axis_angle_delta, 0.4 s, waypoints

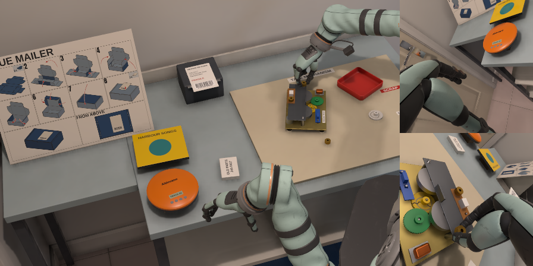R 409 -515 67, 0 -1 -100, 70 72 0, 2, tips 14 30 104, 13 52 105, 6 37 53. L 391 102 194, 0 0 -100, -100 0 0, 81, tips 13 10 103, 18 -89 104, 3 -89 105. Base. Camera 84 775 1222, 33 -62 -71, -92 -39 -8

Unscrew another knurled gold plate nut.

right position: 0.2 0.3 0.1; rotation: 0.01 0.01 1.00 28.0; gripper: 0.0; thumb: -0.1 1.0 -0.3; index: 0.2 -1.2 -0.4; middle: 0.0 0.0 0.0
left position: 0.1 0.1 0.0; rotation: -0.95 -0.31 -0.02 0.1
base: 0.0 0.0 0.0
